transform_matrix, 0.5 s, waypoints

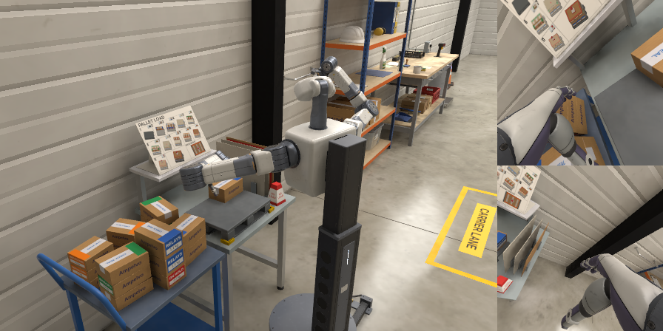R 489 -428 603, 0 0 -100, 100 0 0, 96, tips 15 -12 123, 21 106 124, 4 106 125, -13 107 122, -28 104 102. L 509 305 235, -5 11 -99, -94 -35 1, 96, tips 15 28 114, 21 -121 115, 4 -122 116, -12 -123 111, -29 -119 91. Base. Camera -1047 1265 1202, 71 -57 -41, -63 -78 -1
right matrix: 0.000 1.000 0.000 0.489 1.000 0.000 0.001 -0.428 0.001 0.000 -1.000 0.603; gripper: 0.096; thumb: 0.015 -0.012 0.123; index: 0.021 0.106 0.124; middle: 0.004 0.106 0.125; ring: -0.013 0.107 0.122; little: -0.028 0.104 0.102
left matrix: 0.347 -0.937 -0.052 0.509 -0.930 -0.350 0.108 0.305 -0.120 0.011 -0.993 0.235; gripper: 0.096; thumb: 0.015 0.028 0.114; index: 0.021 -0.121 0.115; middle: 0.004 -0.122 0.116; ring: -0.012 -0.123 0.111; little: -0.029 -0.119 0.091
base: 0.000 0.000 0.000

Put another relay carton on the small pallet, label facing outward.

right matrix: 0.000 1.000 0.000 0.489 1.000 0.000 0.000 -0.428 0.000 0.000 -1.000 0.602
left matrix: 0.390 -0.919 -0.058 0.411 -0.913 -0.394 0.105 0.469 -0.120 0.012 -0.993 0.232; index: 0.021 -0.122 0.115; little: -0.028 -0.119 0.091
